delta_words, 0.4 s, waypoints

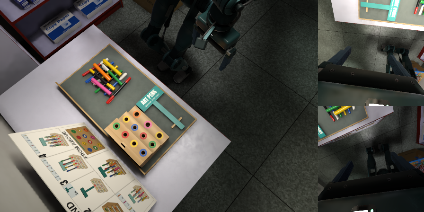R -127 520 692, 0 100 0, -62 0 78, 110. L 142 543 372, 0 100 0, -63 0 78, 110. Base. Camera 824, -2 94 35, 100 2 0

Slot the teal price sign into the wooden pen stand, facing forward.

R near 1 L near 1 B525560514
